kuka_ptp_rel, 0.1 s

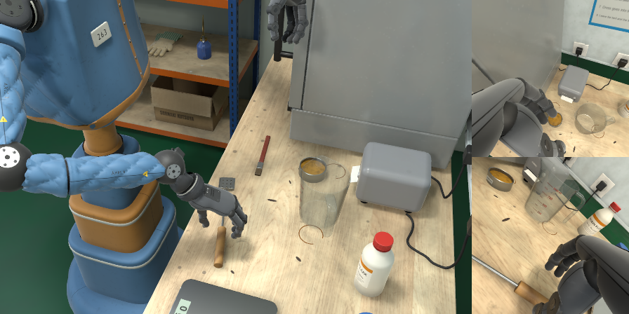R joints 42 54 -69 97 36 -44 41, 501 -284 971, -1 0 -100, 97 24 0, 52, tips 17 12 124, 27 81 125, 6 81 125, -16 82 121. L joints 90 9 -67 81 60 -99 120, 569 -21 1337, 8 -54 -84, -67 -65 36, 36, tips 17 -21 123, 26 -73 125, 6 -73 124, -15 -73 121. Torso joints 566. Camera 751 -948 1834, -22 70 -68, 95 30 0

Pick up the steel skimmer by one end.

R: PTP_REL {A1 -0.49, A2 -0.56, A3 -0.18, A4 -1.08, A5 -0.53, A6 0.81, A7 0.04}
L: PTP_REL {A1 -1.07, A2 -0.09, A3 0.21, A4 0.19, A5 -0.97, A6 0.15, A7 -0.04}
L: GRIP(36.0)
SET_torso({t1 6.8})
